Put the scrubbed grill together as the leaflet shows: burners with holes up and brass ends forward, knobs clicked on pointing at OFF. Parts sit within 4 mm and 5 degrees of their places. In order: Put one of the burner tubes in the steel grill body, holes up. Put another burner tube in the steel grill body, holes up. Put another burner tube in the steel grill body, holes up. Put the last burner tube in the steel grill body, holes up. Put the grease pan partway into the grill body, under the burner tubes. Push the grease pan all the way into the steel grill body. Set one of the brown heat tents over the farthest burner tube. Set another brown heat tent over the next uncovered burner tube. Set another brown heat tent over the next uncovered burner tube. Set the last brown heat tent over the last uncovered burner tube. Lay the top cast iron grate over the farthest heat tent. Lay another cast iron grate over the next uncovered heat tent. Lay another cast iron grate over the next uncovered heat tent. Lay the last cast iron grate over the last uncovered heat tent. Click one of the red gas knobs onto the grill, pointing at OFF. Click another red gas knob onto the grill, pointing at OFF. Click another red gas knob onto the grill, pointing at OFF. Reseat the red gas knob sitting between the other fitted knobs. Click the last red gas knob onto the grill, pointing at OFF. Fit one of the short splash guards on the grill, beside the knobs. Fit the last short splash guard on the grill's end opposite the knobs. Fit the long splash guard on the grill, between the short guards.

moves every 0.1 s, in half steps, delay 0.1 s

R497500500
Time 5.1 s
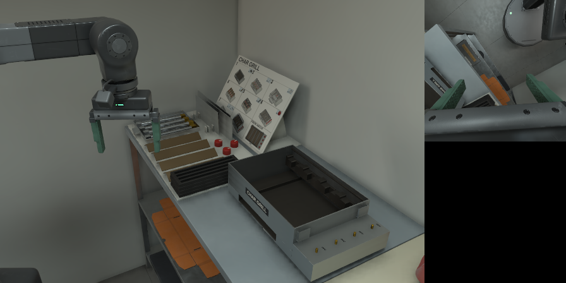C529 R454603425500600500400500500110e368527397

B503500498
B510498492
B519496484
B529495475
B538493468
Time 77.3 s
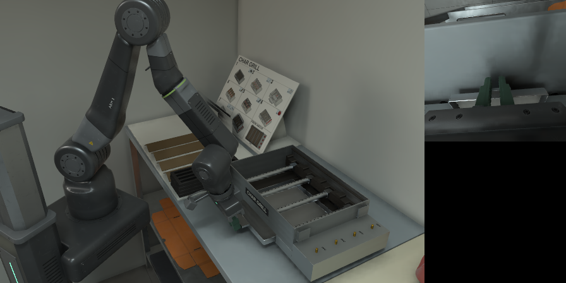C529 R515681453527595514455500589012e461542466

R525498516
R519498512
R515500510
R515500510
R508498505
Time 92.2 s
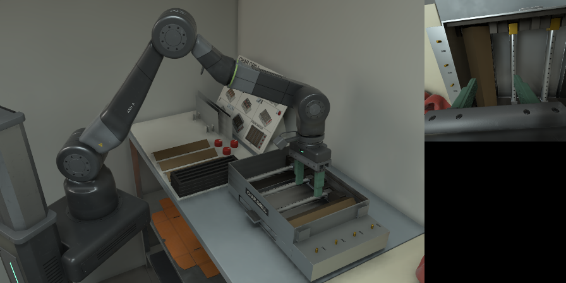C529 R560651456506599490455512589065e475550477

R409502587
R409502587503500502500
R410502585
R410502585503500502500
R411502588
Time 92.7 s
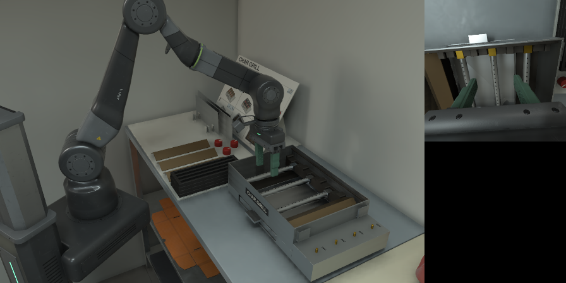C529 R535651480505600492455509589065e457539486

R411502588503500502500
R410502585505500503500
R410502585
R409502587503500502500
R411502588503500502500
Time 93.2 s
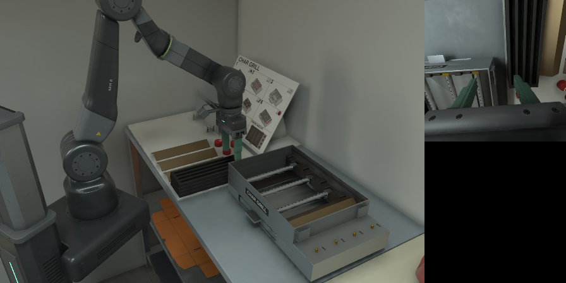C529 R510652504503600494455507589065e440533492

R412502586503500502500
R411502588503500502500
R411502588505500503500
R411502588
R411502588503500502500
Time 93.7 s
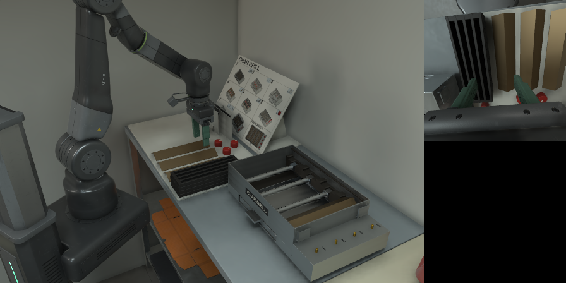C529 R486653528502600496455504589065e427530496

R411504588505500503500
R413510585
R418518581503500502500
R433532569503500502500
R452546550
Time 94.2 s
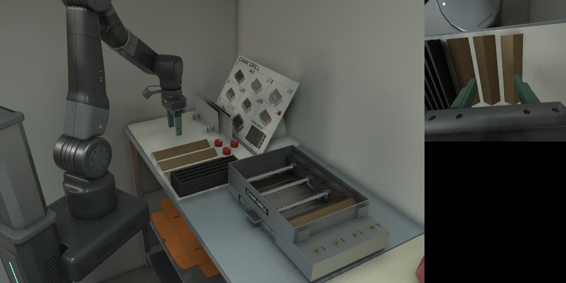C529 R462656552501600498455502589065e420531503

R473548528
R490542512
R498524503
R499508502502500501500
hold
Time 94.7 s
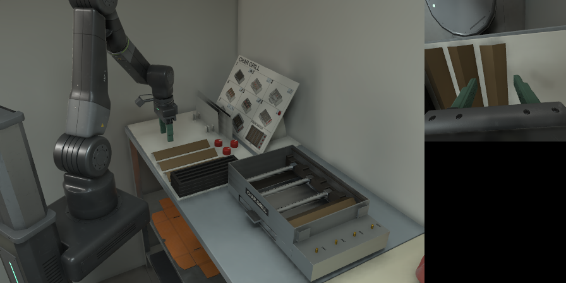C529 R455667559500600499455501589065e421534514

hold
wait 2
R501498498
R502498497
hold
hold
